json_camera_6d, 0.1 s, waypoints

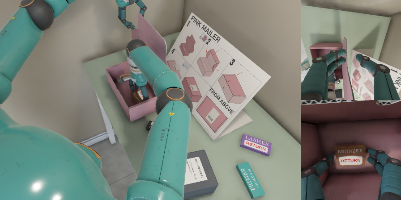R -44 -22 968, 1 64 77, -46 -68 57, 84, tips 0 -51 145, 12 50 147, -12 50 147. L -61 -315 930, 21 54 81, 86 -50 10, 24, tips 0 21 146, 12 -20 146, -12 -20 146. Base. Camera 763, -1 -64 -77
{"right": {"position": [-0.044, -0.022, 0.968], "rotation": [-0.890, 0.356, -0.285, -0.456, -0.682, 0.572], "gripper": 0.084, "thumb": [0.000, -0.051, 0.145], "index": [0.012, 0.050, 0.147], "middle": [-0.012, 0.050, 0.147]}, "left": {"position": [-0.061, -0.315, 0.930], "rotation": [-0.459, -0.677, 0.575, 0.862, -0.495, 0.104], "gripper": 0.024, "thumb": [0.000, 0.021, 0.146], "index": [0.012, -0.020, 0.146], "middle": [-0.012, -0.020, 0.146]}, "base": [0.000, 0.000, 0.000]}

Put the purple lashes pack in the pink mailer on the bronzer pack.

{"right": {"position": [-0.045, -0.061, 0.921], "rotation": [-0.890, 0.356, -0.285, -0.456, -0.680, 0.575], "gripper": 0.078, "thumb": [0.000, -0.045, 0.145], "index": [0.012, 0.046, 0.147], "middle": [-0.012, 0.046, 0.147]}, "left": {"position": [-0.061, -0.315, 0.930], "rotation": [-0.459, -0.677, 0.575, 0.862, -0.496, 0.104], "gripper": 0.024, "thumb": [0.000, 0.021, 0.146], "index": [0.012, -0.020, 0.146], "middle": [-0.012, -0.020, 0.146]}, "base": [0.000, 0.000, 0.000]}
